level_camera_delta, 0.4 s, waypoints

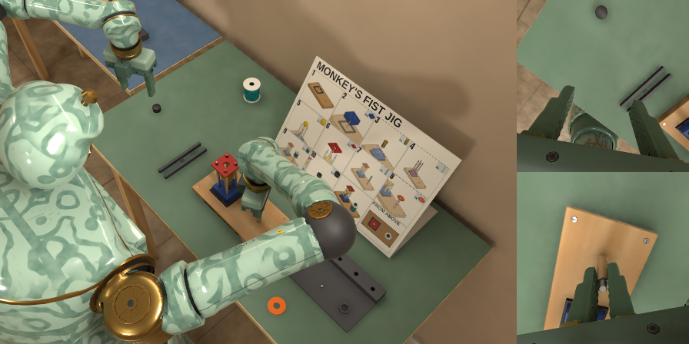R 7 1083 632, 0 100 0, -31 0 -95, 12. L -292 959 907, 0 100 0, 95 0 -32, 62. Base. Camera 1158, 0 83 56, 100 -1 0

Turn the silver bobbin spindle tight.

R500499501500500500511 L500500500500500500501 B500500500
